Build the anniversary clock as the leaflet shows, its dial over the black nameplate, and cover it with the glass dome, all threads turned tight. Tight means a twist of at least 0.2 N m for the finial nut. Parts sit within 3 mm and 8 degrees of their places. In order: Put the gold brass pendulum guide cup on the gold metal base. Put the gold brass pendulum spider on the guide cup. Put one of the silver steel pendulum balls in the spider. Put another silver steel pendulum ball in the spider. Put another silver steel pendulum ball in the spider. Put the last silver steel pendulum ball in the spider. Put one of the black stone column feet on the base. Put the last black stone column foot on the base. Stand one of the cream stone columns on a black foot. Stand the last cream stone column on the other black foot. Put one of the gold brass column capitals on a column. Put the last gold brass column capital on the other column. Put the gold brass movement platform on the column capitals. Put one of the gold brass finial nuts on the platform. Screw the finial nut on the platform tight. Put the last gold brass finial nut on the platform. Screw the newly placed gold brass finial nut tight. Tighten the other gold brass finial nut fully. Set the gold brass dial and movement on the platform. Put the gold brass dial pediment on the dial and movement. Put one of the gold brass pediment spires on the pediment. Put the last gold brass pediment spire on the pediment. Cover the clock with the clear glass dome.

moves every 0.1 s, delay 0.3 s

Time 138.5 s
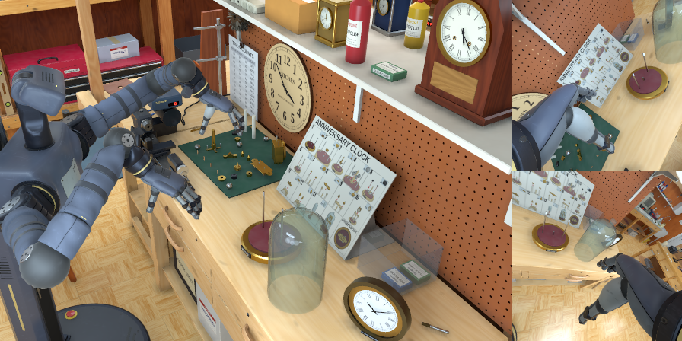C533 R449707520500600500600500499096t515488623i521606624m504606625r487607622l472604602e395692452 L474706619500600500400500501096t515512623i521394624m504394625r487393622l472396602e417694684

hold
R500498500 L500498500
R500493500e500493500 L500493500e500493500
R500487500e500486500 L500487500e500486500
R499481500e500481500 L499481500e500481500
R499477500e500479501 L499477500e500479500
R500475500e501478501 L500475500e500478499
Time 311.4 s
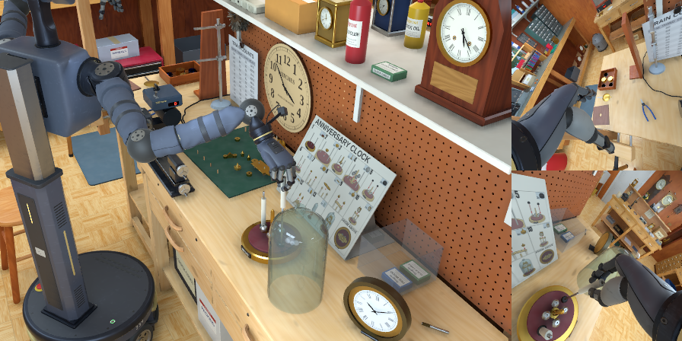C533 R520719565504600497567495426006t515535624i524556625m506557625r490543556l478542551e423693574 L355668798500600500452500412096t515512623i521394624m504394625r487393622l472396602e270656778

R500500499
R500501499
R500503499500500501500
R500503500
R500502500
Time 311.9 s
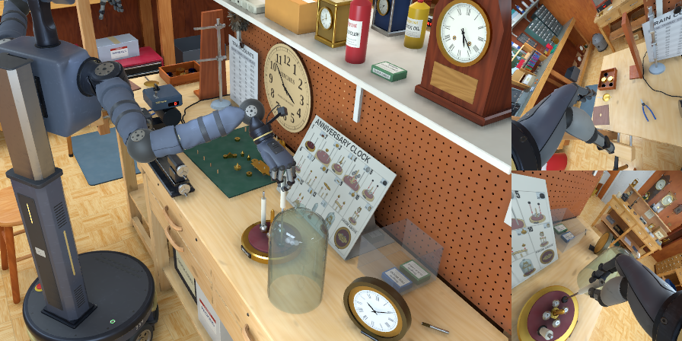C533 R520719565504600496567495426006t516535624i524557626m506557625r490543556l478542551e423694574 L355668798500600500452500412096t515512623i521394624m504394625r487393622l472396602e270656778

R500502500t501512496i498493497m499495498
R500503500e501506502
R500503500e501506502
R500503500e500501500
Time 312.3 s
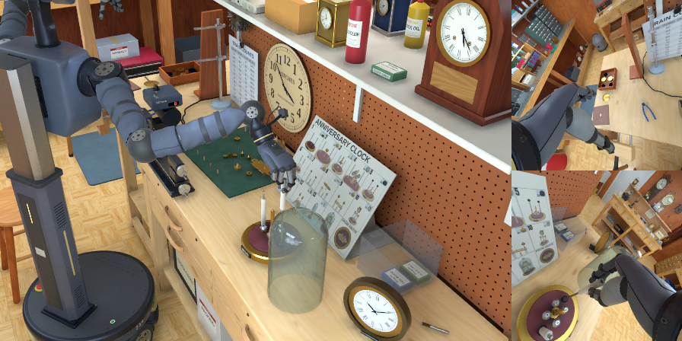C533 R520720564503600496567495426006t516535624i524557626m506557625r490543556l478542551e424694574 L355668798500600500452500412096t515512623i521394624m504394625r487393622l472396602e270656778

hold
hold
hold
hold
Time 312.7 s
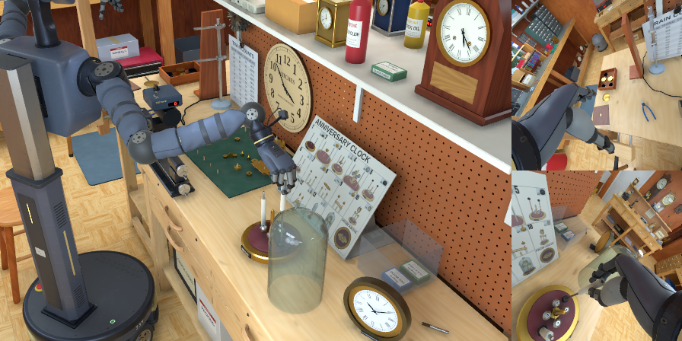C533 R520722564503600496567495426006t516535624i524557625m506557625r490543556l478542551e424695575 L355668798500600500452500412096t515512623i521394624m504394625r487393622l472396602e270656778

R500509500
R500518500
R500524500
R499530499
R500534498
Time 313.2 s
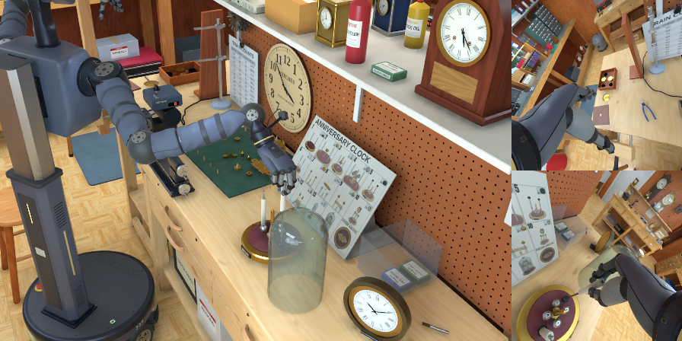C533 R520723565503600496567495426006t516535624i524557625m506557625r490543556l478542551e423695575 L355668798500600500452500412096t515512623i521394624m504394625r487393622l472396602e270656778

R501535498
R501531499t500511496
R499527500
R499523500
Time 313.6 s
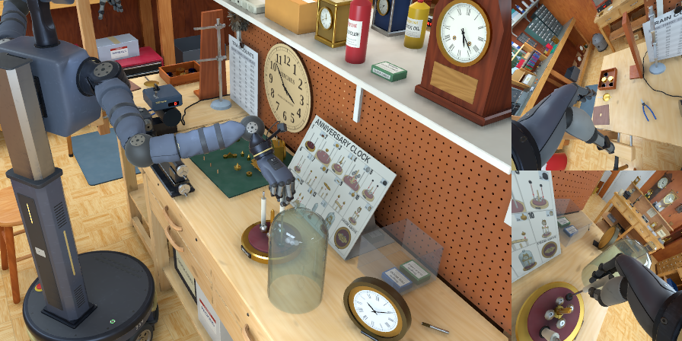C533 R520734565503600496567495426006t516536624i524557625m505557625r490543556l478542551e422699575 L354668798500600500452500412096t515512623i521394624m504394625r487393622l472396602e270656778

R500520500e499510503
R501516500
R500511500
hold
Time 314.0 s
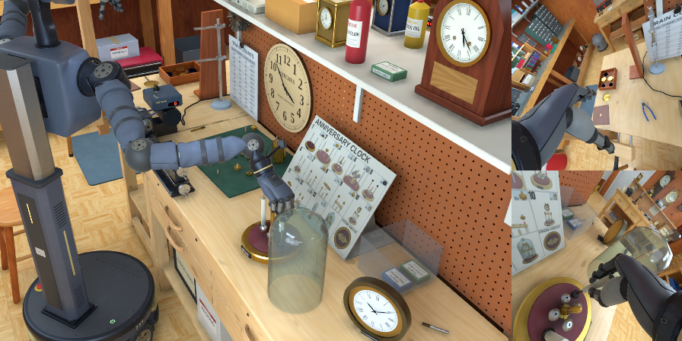C533 R520747564503600496567495426006t516535624i524556625m505556625r490543556l478542551e421702575 L354668798500600500452500412096t515512623i521394624m504394625r487393622l472396602e270656778

hold
hold
R500500500
Rt500509497i499495498m500497499
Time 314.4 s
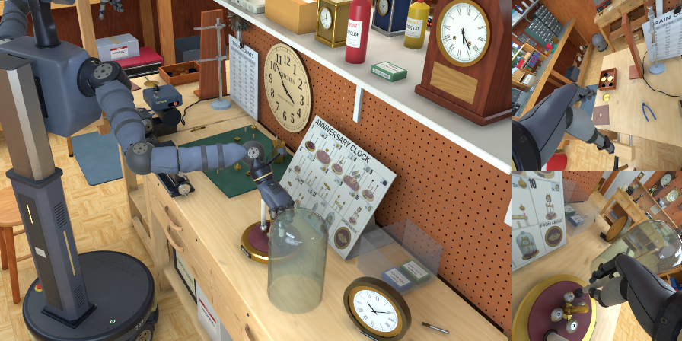C533 R520752564503600497567495426006t515535624i524556625m505556625r490543556l478542551e421705576 L355668798500600500452500412096t515512623i521394624m504394625r487393622l472396602e270656778

Rt500503499i500498499m500499499
Rt500499500i500501500m500501500
Rt500498500i500502500m500502500
Rt500497500i500503500m500503500
Rt500496500i500504500m500504500
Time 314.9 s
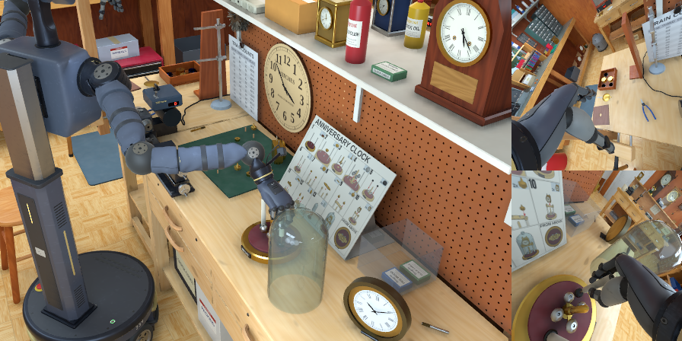C533 R520752564503600496567495426008t515534624i524557625m505557625r490543556l478542551e421705576 L355668798500600500452500412096t515512623i521394624m504394625r487393622l472396602e270656778

Rt500495500i500507500m500506500r500498504l501498504
Rt500497500m501505500r500499503l500499503
Rr500498507l501498506
Rr500499504
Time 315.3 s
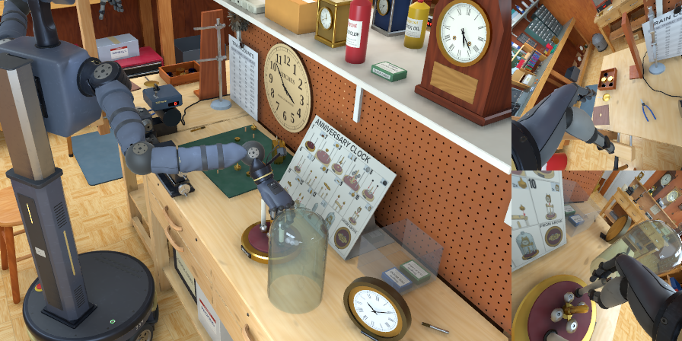C533 R520752564503600496567495426014t515531624i524560625m505561625r490543556l478542551e421705576 L355668798500600500452500412096t515512623i521394624m504394625r487393622l472396602e270656778

Rr500500504l500500503
Rr500500502l500500502
Rr500500502l500500502
hold
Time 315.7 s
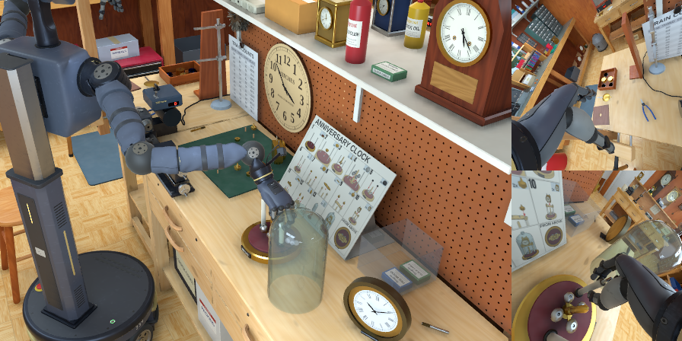C533 R520752564503600496567495426021t515529624i524565625m506565625r490541562l479539557e421705576 L355668798500600500452500412096t515512623i521394624m504394625r487393622l472396602e270656778

R500499500r500500502
R500493500r500499501
R500487500r500499501
R500481500
R500478501
R500479500
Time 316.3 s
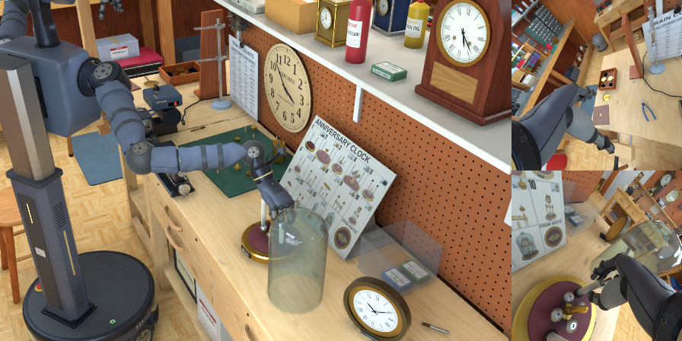C533 R520751564503600496567495426021t515529624i524565625m506565625r490541565l478539559e421704576 L355668798500600500452500412096t515512623i521394624m504394625r487393622l472396602e270656778

R500483499
R500490500
hold
hold
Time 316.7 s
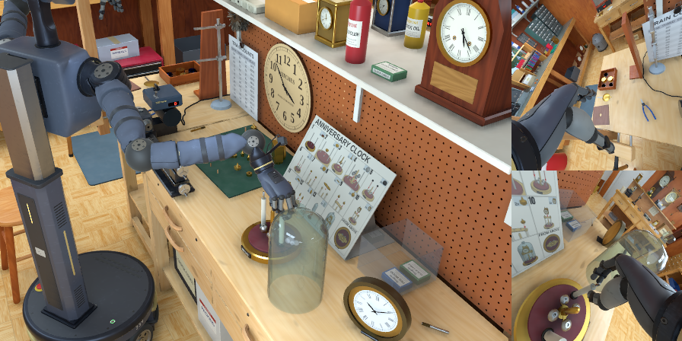C533 R520742564503600496567495426021t515529624i524565625m506565625r490540566l478539559e421701575 L355668798500600500452500412096t515512623i521394624m504394625r487393622l472396602e270656778

hold
Rt500498501i500502501
Rt500490502i499512503m499494496
Rt499476502i496526502m499480476
Rt500469500i493533498m500478459
Rt501470498i494528496m501486461
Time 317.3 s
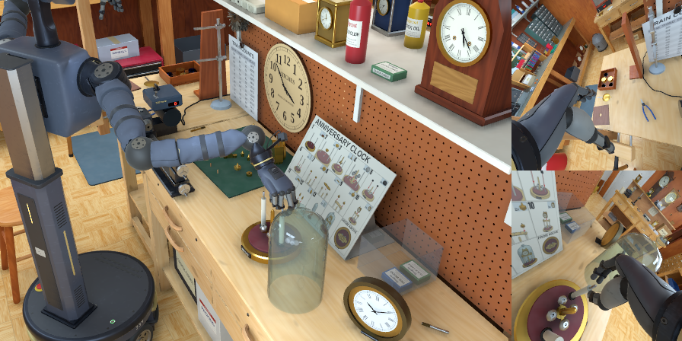C533 R520739564503600496567495426022t515528624i524566625m506565625r490540566l478539559e421700575 L355668798500600500452500412096t515512623i521394624m504394625r487393622l472396602e270656778

Rt501480496i495516496m501498477
Rm500500490
Rm500500495
Rm500500495
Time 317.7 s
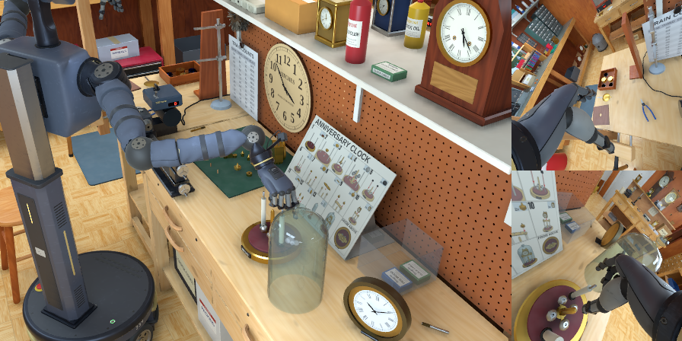C533 R520739564503600496567495426058t515498626i518599626m506542587r490540566l478539559e421700575 L355668798500600500452500412096t515512623i521394624m504394625r487393622l472396602e270656778

hold
hold
hold
hold
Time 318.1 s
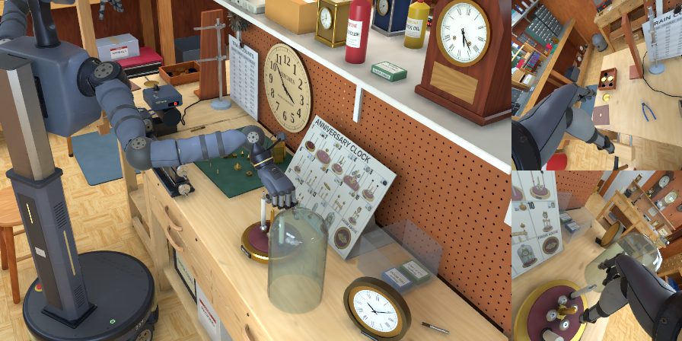C533 R520739564503600496567495426069t515488623i516602625m506543576r490540566l478539559e421700575 L355668798500600500452500412096t515512623i521394624m504394625r487393622l472396602e270656778

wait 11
R500492500t499504502i499500500
R500484500
R499481501
R499482502t500507500i500497500
R498486505t500512500i500489500
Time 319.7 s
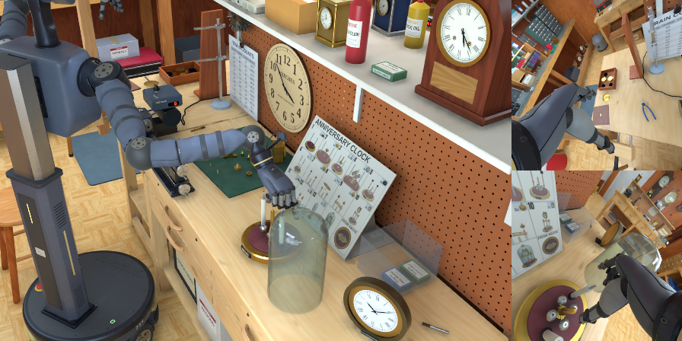C533 R520738564503600496567495426069t515488623i515602625m506543574r490540566l478539559e421700575 L355668798500600500452500412096t515512623i521394624m504394625r487393622l472396602e270656778

R495490510t500511500i500488500
R492495516501501500500t500511500i500489500
R490501522t500512500i500488500
R486506533500501501500t500512500i500488500e497508501
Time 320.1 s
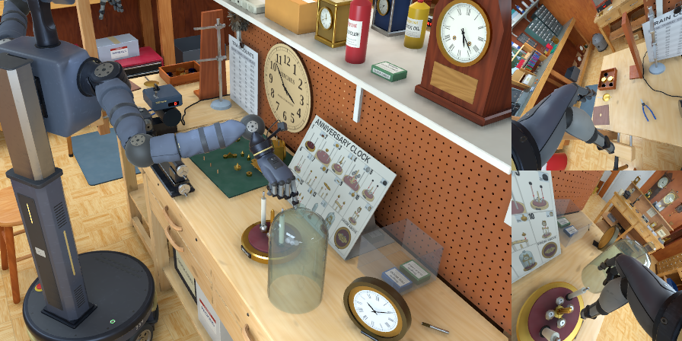C533 R519731565503600496567495426057t515498625i515597626m506543574r490540566l478539559e422697574 L355668798500600500452500412096t515512623i521394624m504394625r487393622l472396602e270656778

R483507543500502501500t500511500i500488500
R482508547t500510500i500495500
R481509548501502501500i500495500
R481509549501503501500t500502500i500496500
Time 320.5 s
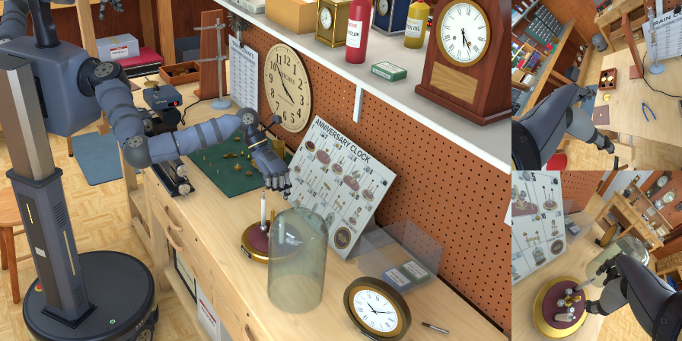C533 R515731576503600497566496425035t515512624i515581625m506543574r490540566l478539559e420699574 L355668798500600500452500412096t515512623i521394624m504394625r487393622l472396602e270656778

R483509550t500499500i500498500e512505508
R484509550501502501500t501504499i501494499m500500499r500500499e516502509
R485508550501502501500t500501500i500499500m500500501r500500501e522487508
R485509550500502501500t500504499i500496499m500501500r499500500e527473508
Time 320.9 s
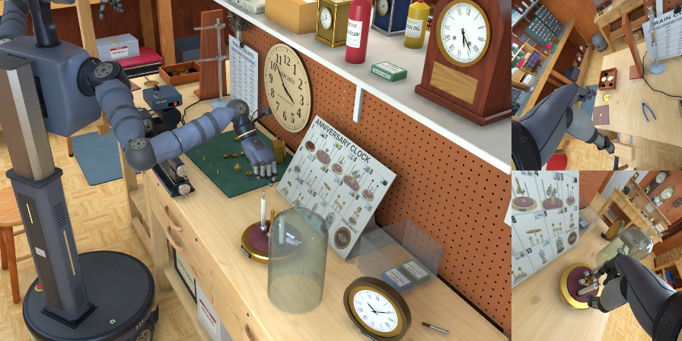C533 R507734597503600497563496423022t515521624i515574625m506543574r490540566l478539559e421701575 L355668798500600500452500412096t515512623i521394624m504394625r487393622l472396602e270656778

R485509550500502501500t500499500i499501500m500500501r500500501e532467513
R486509550501502501500e535470520
R487509551501502501500e536475525
R488510551501502501500e537480532
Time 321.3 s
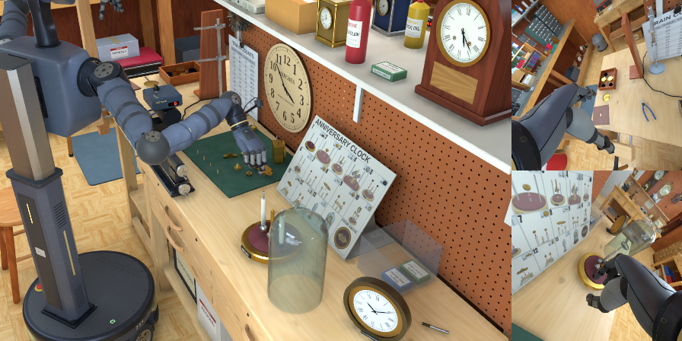C533 R500738619503600497561496421020t515522624i515571625m506543574r490540566l478539559e430696579 L355668798500600500452500412096t515512623i521394624m504394625r487393622l472396602e270656778

R488510551501502501500
R489509551501502501500
R490509551501502501500
R490510551501502500500
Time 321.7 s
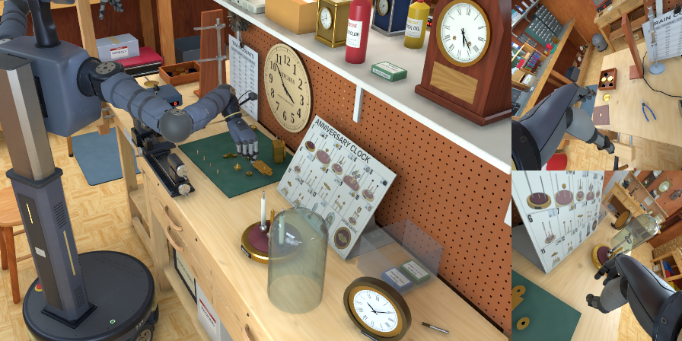C533 R494742641502600498558497419020t515522624i515571625m506543574r490540566l478539559e446684590 L355668798500600500452500412096t515512623i521394624m504394625r487393622l472396602e270656778

R491510551500502500500
R492509551500502501500
R492509551501502501500
R493510551e511493555
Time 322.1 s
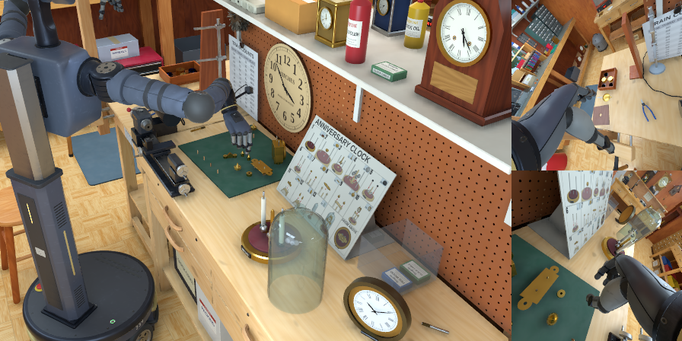C533 R489747664502600498556498417020t515522624i515571625m506543574r490540566l478539559e461679610 L355668798500600500452500412096t515512623i521394624m504394625r487393622l472396602e270656778

R494510551501502500500e508495556
R495509551501502500500e503497556 Le499498499
R494510551501502501500e499500554
R496509551501502500500e495503553
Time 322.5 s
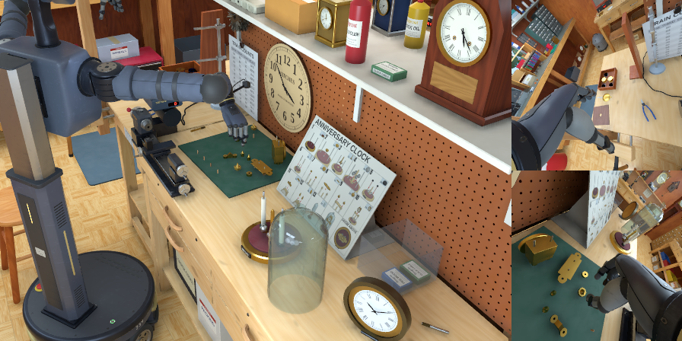C533 R485752690501600499553498415020t515522624i515571625m506543574r490540566l478539559e469676641 L355668798500600500452500412096t515512623i521394624m504394625r487393622l472396602e270655778

R497510551501502500500e491505553 Le502502501
R497510549e488507551
R498509546501501500500
R499507535501501500500
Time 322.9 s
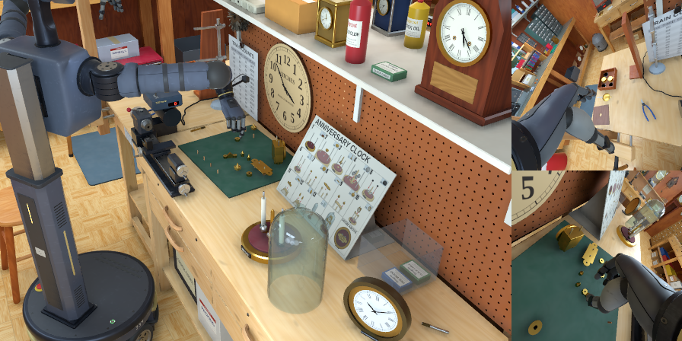C533 R483756710500600499550499414020t515522624i515571625m506543574r490540566l478539559e468676660 L355668798500600500452500412096t515512623i521394624m504394625r487393622l472396602e270655778

R499506523500501500500
R500509513
R500512507
R500514503
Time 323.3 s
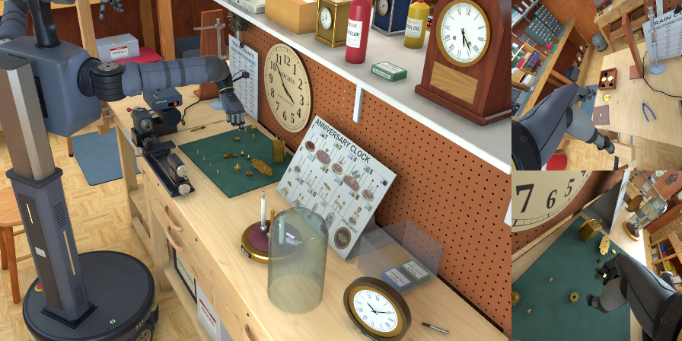C533 R483760730500600500548500412020t515522624i515571625m506543574r490540566l478539559e462680680 L355668798500600500452500412096t515512623i521394624m504394625r487393622l472396602e270656778

R500513501
R500508500
hold
hold
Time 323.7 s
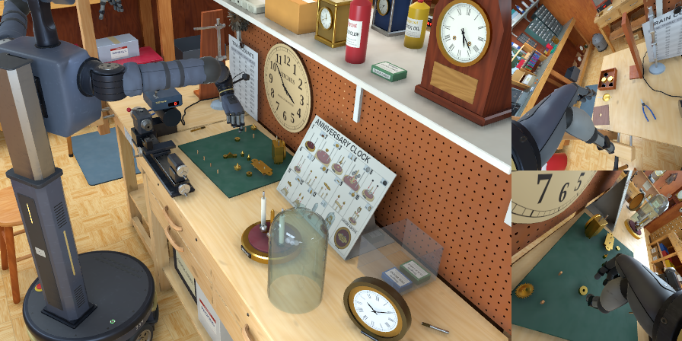C533 R482765734500600499548499412020t515522624i515571625m506543574r490540566l478539559e459684685 L355668798500600500452500412096t515512623i521394624m504394625r487393622l472396602e270656778

hold
hold
R500506500
R500512500
R499516500
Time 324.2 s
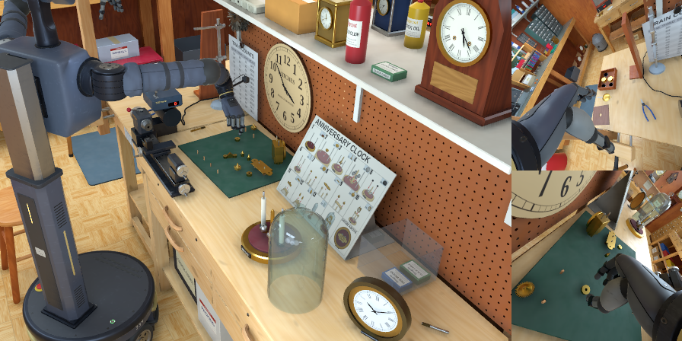C533 R482767734500600500548500412020t515522624i515571625m506543574r490540566l478539559e459685685 L355668798500600500452500412096t515512623i521394624m504394625r487393622l472396602e270656778

R499516500
R500514500
R500512500
R500506500
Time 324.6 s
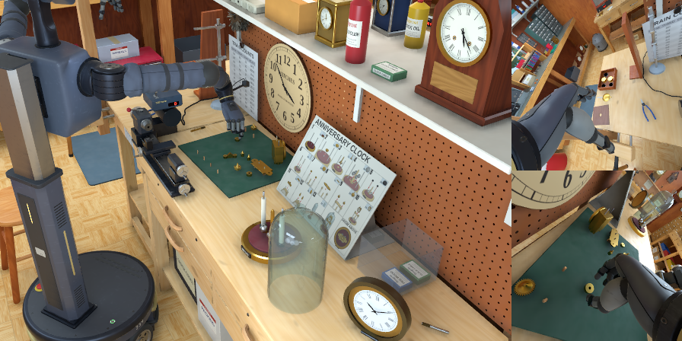C533 R482773734500600499548500412020t515522624i515571625m506543574r490540566l478539559e458688686 L355668798500600500452500412096t515512623i521394624m504394625r487393622l472396602e270656778

hold
R500500500
Rt500503500i500497500
Rt500504500i500496500
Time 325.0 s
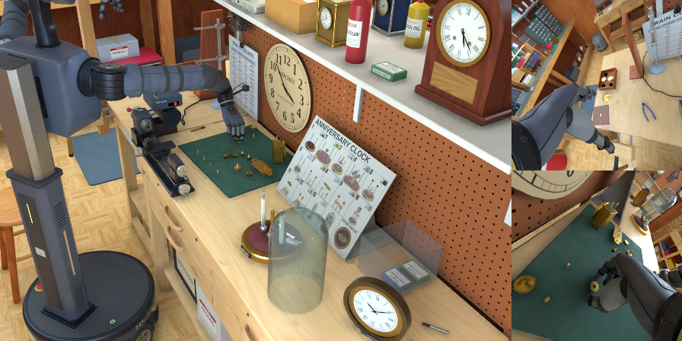C533 R482776734500600500548500412020t515522624i515571625m506543574r490540566l478539559e457691688 L355668798500600500452500412096t515512623i521394624m504394625r487393622l472396602e270656778

hold
Rt500504500i500496500
Ri500496500
Rt500503500i500496500
Rt500503500i500496500
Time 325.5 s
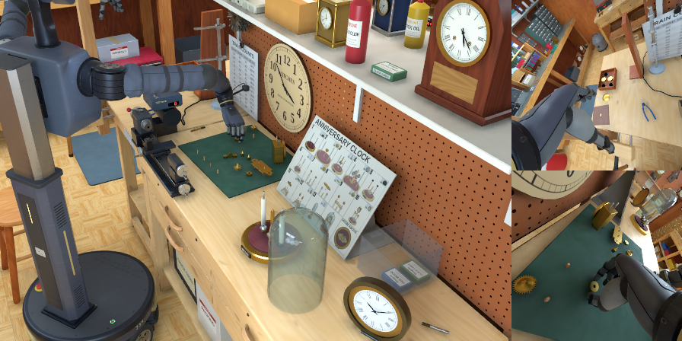C533 R482776734500600500548500412015t515526624i515568625m506543574r490540566l478539559e457691688 L355668798500600500452500412096t515512623i521394624m504394625r487393622l472396602e270656778

Rt500503500i500496500
Rt500503500i500495500
Rt500504500i501495500
Rt500502500i500496499
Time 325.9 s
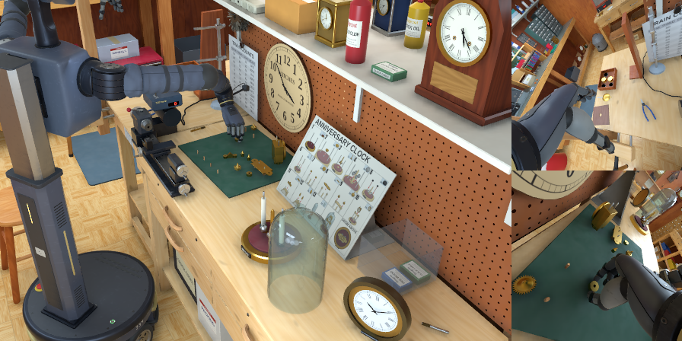C533 R482776734500600500548499412010t515529624i515565625m506543574r490540566l478539559e457691688 L355668798500600500452500412096t515512623i521394624m504394625r487393622l472396602e270656778

Rt500508498i501491497m500500498r500500498l501500499
Rt501513496i502487495m500500497r500500497l501500497
Rt501514496i502487496m500500497
Rt501515496i502486496m500500497r500500497
R500498499m500500497r500500497l501500498
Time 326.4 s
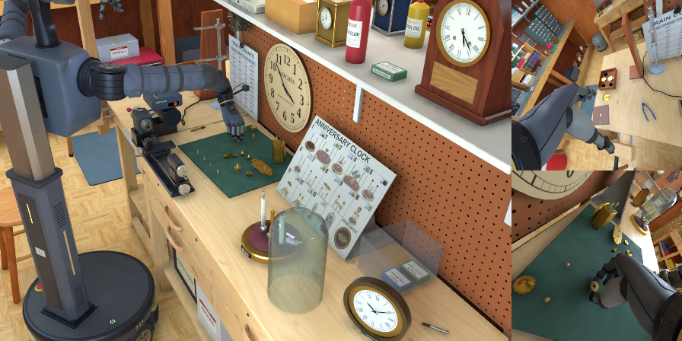C533 R482776734500600500548499412008t515530625i515563626m506543574r490540566l479539559e457691688 L355668798500600500452500412096t515512623i521394624m504394625r487393622l472396602e270656778

R500494499m500500497l501500498
R500489500m500500497r500500497l500500498e502491499
R500486501m500500497r500500497l500500498e502489498
R500485500e503491497
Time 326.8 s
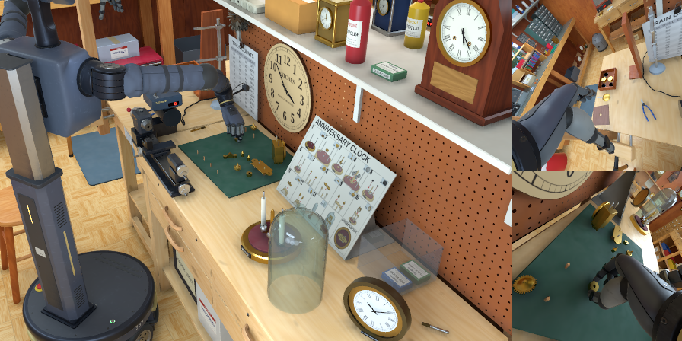C533 R482776734500600500548500412007t515530624i515562625m506543570r490540562l479539556e457691687 L355668798500600500452500412096t515512623i521394624m504394625r487393622l472396602e270656778

R500487499m500500497r500501497l500501498e503493496
R501492500e501494498
R500498500
Rm500501498r499501499l500501499
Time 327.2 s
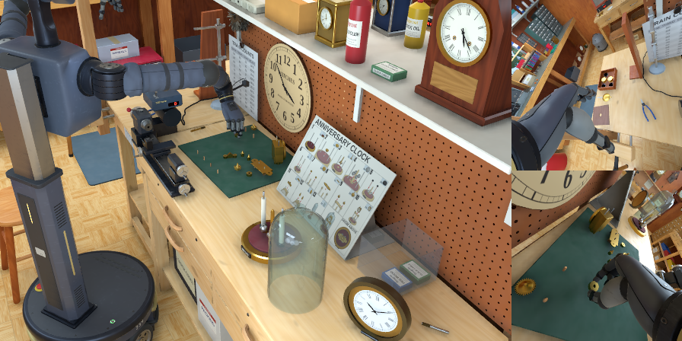C533 R482771734500600500548500412007t515530624i515562626m506544567r490540559l479539553e458687686 L355668798500600500452500412096t515512623i521394624m504394625r487393622l472396602e270656778

hold
R500499500
R500493500m500501499r500502499l500501499
R500487500
R501485498
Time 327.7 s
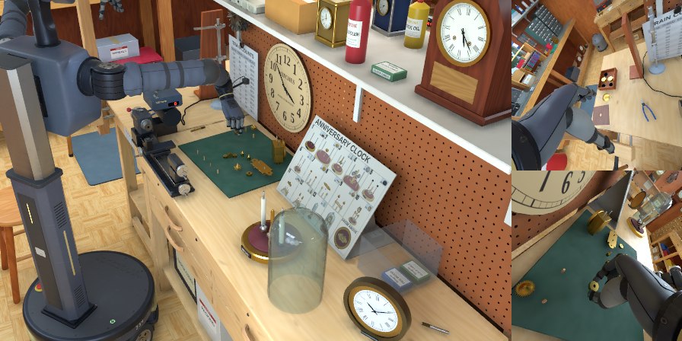C533 R482769734500600500548500412008t515531624i515562626m506544564r490541557l478541551e459685686 L355668798500600500452500412096t515512623i521394624m504394625r487393622l472396602e270655778

R503485494
R505489487
R508492481500501500500
R513491469
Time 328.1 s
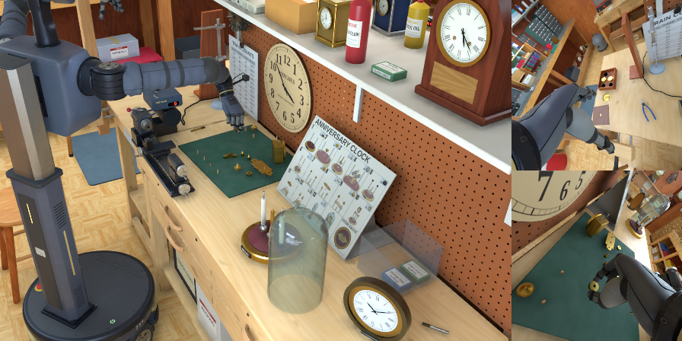C533 R483764734500600500548500412008t515531624i515562626m507545563r490543556l478542551e459683685 L355668798500600500452500412096t515512623i521394624m504394625r487393622l472396602e270655778

R517489458500501500500
R519487452500501500500
R518487450e510488453 Le500501500
R517487450500501500500
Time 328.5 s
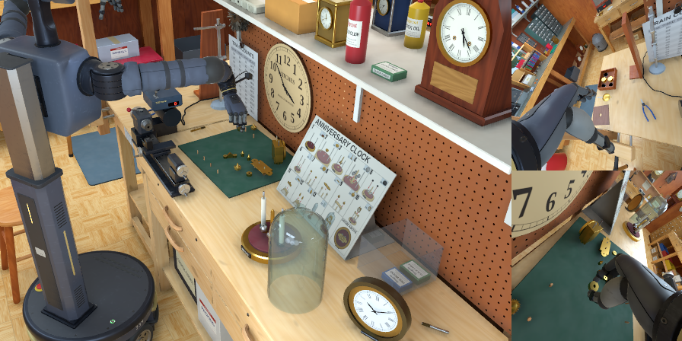C533 R487759722500600500547500412008t515531624i515562626m507545563r490543556l478542550e466679670 L355668798500600500452500412096t515512623i521394624m504394625r487393622l472396602e270655778

R516487451499502500500
R515487450
R514487450500501500500
R513487449500501500500
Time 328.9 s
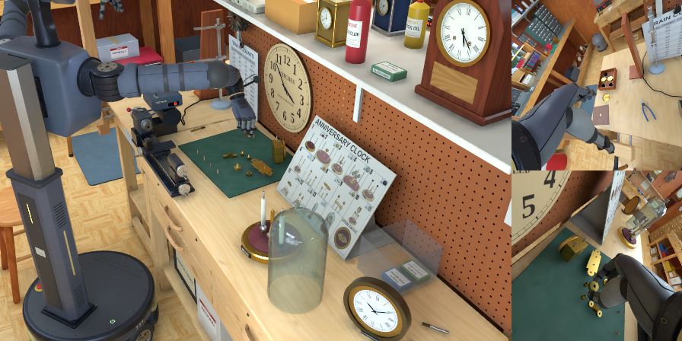C533 R494754703500600500546500411008t515531624i515562626m507545563r490543556l478542550e469675654 L355668798500600500452500412096t515512623i521394624m504394625r487393622l472396602e270656778

R512487449499502500500
R510487449
R509488449
R509488448500501500500
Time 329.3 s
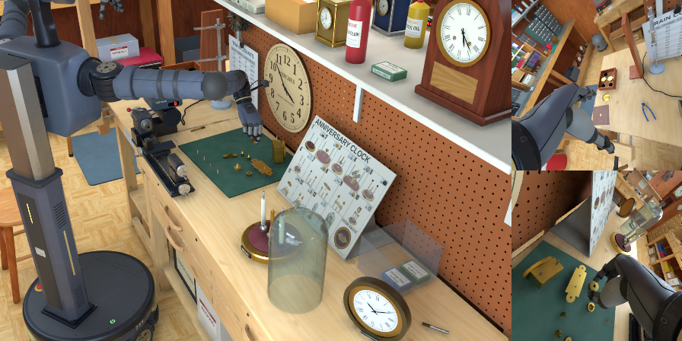C533 R501749681500600500544500410008t515531624i515562626m507545563r490543556l478542550e468675631 L355668798500600500452500412096t515512623i521394624m504394625r487393622l472396602e270656778

R508488447500502500500
R506488448e476515461
R505488448499501500500e474517463
R504488448
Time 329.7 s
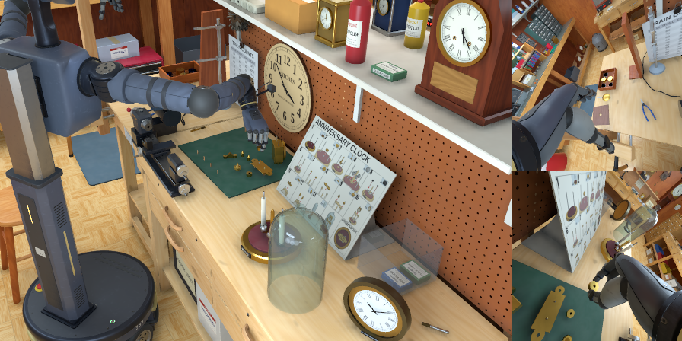C533 R505743658500600500543500410008t515531624i515562626m507545563r490543556l478542550e461679610 L355668798500600500452500412096t515512623i521394624m504394625r487393622l472396602e270656778

R503489447499502499500
R502489447e473500472
R501489448e473489473
R499489447499501500500
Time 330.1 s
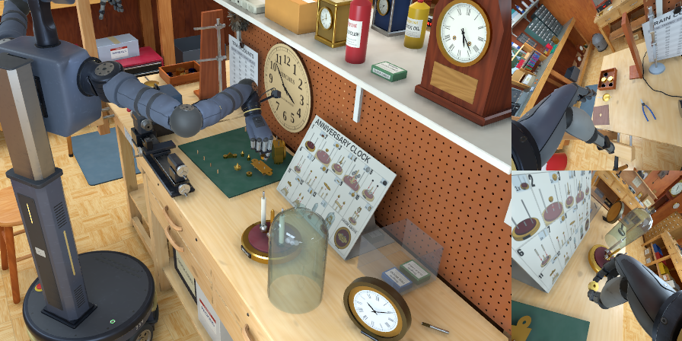C533 R508738634500600499541500409008t515531624i515562626m507545563r490543556l478542550e449686593 L355668798500600500452500412096t515512623i521394624m504394625r487393622l472396602e270656778

R498488447
R498489449500502499500
R498491452
R497492462
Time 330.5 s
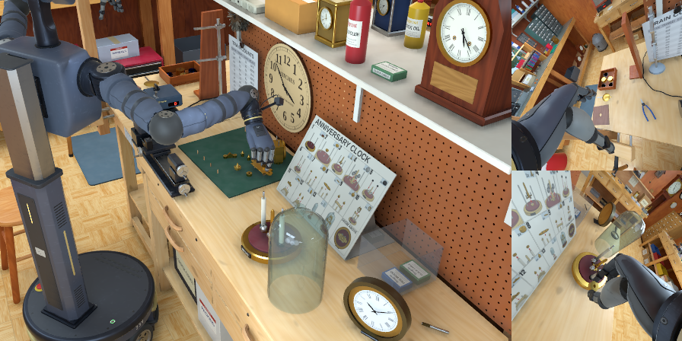C533 R508733611500600499540499408008t515531624i515562626m507545563r490543556l478542550e437684581 L355668798500600500452500412096t515512623i521394624m504394625r487393622l472396602e270656778

R497495474
R499503485499501500500
R500510492e497505499
R500513497
